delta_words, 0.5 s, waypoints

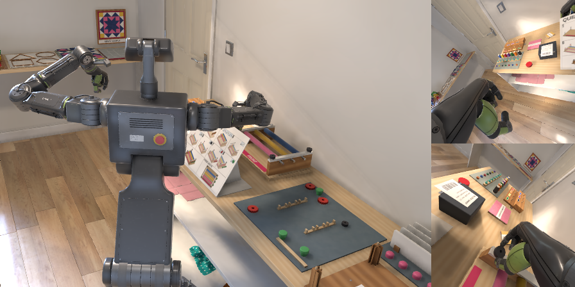R 172 927 2109, 0 100 0, -49 0 87, 15, tips 13 24 125, 15 65 125, 6 44 72, -10 41 64, -21 40 58. L -486 689 1882, 1 100 0, -26 0 -97, 16, tips 17 -26 107, 17 -69 108, 6 -44 74, -10 -40 66, -22 -39 60. Base. Camera 1857, 3 44 90, 100 -6 0

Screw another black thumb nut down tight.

R right 0 close 8t483507500i517495500m500500500r500500499l500500500 L right 0 open 1t500500500i500500500m500500500r500501500l501500500 B500500500
